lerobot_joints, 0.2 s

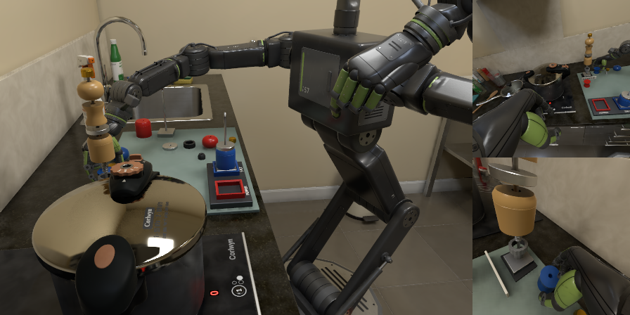R joints 86 24 -96 58 89 -41 35, 683 -85 39, -5 35 -93, 99 12 -1, 32, tips 15 14 124, 15 79 125, 6 44 74, -10 40 66, -22 39 59. L joints 128 96 -82 116 110 -89 35, 332 369 298, 1 -38 -92, -100 0 -1, 14, tips 15 -27 124, 15 -67 126, 6 -43 74, -10 -40 66, -22 -39 60. Torso joints 431. Base. Camera 747 791 487, -40 -80 -44, -89 45 0
{"right_j1.pos": 86.3, "right_j2.pos": 23.6, "right_j3.pos": -95.8, "right_j4.pos": 57.6, "right_j5.pos": 89.3, "right_j6.pos": -40.7, "right_j7.pos": 35.4, "right_grip.pos": 33, "right_thumb_x.pos": 15.0, "right_thumb_y.pos": 14.5, "right_thumb_z.pos": 124.4, "right_index_x.pos": 15.1, "right_index_y.pos": 78.6, "right_index_z.pos": 125.3, "right_middle_x.pos": 6.0, "right_middle_y.pos": 43.8, "right_middle_z.pos": 74.1, "right_ring_x.pos": -10.0, "right_ring_y.pos": 40.1, "right_ring_z.pos": 66.0, "right_little_x.pos": -21.6, "right_little_y.pos": 39.1, "right_little_z.pos": 59.5, "left_j1.pos": 127.8, "left_j2.pos": 96.4, "left_j3.pos": -82.1, "left_j4.pos": 116.3, "left_j5.pos": 109.6, "left_j6.pos": -89.1, "left_j7.pos": 34.6, "left_grip.pos": 14, "left_thumb_x.pos": 15.2, "left_thumb_y.pos": -26.7, "left_thumb_z.pos": 124.3, "left_index_x.pos": 15.0, "left_index_y.pos": -67.2, "left_index_z.pos": 125.5, "left_middle_x.pos": 6.4, "left_middle_y.pos": -43.4, "left_middle_z.pos": 74.2, "left_ring_x.pos": -10.1, "left_ring_y.pos": -39.9, "left_ring_z.pos": 66.0, "left_little_x.pos": -21.5, "left_little_y.pos": -38.6, "left_little_z.pos": 60.0, "t1.pos": 430.9, "forward.pos": 0.0, "left.pos": 0.0, "turn_left.pos": 0.0}

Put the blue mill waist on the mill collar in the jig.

{"right_j1.pos": 86.3, "right_j2.pos": 23.6, "right_j3.pos": -95.8, "right_j4.pos": 57.6, "right_j5.pos": 89.3, "right_j6.pos": -40.7, "right_j7.pos": 35.4, "right_grip.pos": 27, "right_thumb_x.pos": 15.0, "right_thumb_y.pos": 18.8, "right_thumb_z.pos": 124.4, "right_index_x.pos": 15.1, "right_index_y.pos": 73.8, "right_index_z.pos": 125.3, "right_middle_x.pos": 6.0, "right_middle_y.pos": 43.8, "right_middle_z.pos": 73.5, "right_ring_x.pos": -9.9, "right_ring_y.pos": 40.2, "right_ring_z.pos": 65.2, "right_little_x.pos": -20.6, "right_little_y.pos": 39.0, "right_little_z.pos": 59.2, "left_j1.pos": 127.8, "left_j2.pos": 96.4, "left_j3.pos": -82.1, "left_j4.pos": 116.3, "left_j5.pos": 109.6, "left_j6.pos": -89.1, "left_j7.pos": 34.6, "left_grip.pos": 15, "left_thumb_x.pos": 15.4, "left_thumb_y.pos": -26.4, "left_thumb_z.pos": 124.3, "left_index_x.pos": 15.0, "left_index_y.pos": -67.2, "left_index_z.pos": 125.5, "left_middle_x.pos": 6.4, "left_middle_y.pos": -43.5, "left_middle_z.pos": 74.4, "left_ring_x.pos": -10.2, "left_ring_y.pos": -40.2, "left_ring_z.pos": 65.3, "left_little_x.pos": -21.3, "left_little_y.pos": -38.6, "left_little_z.pos": 60.1, "t1.pos": 430.9, "forward.pos": 0.2, "left.pos": 0.2, "turn_left.pos": 0.0}
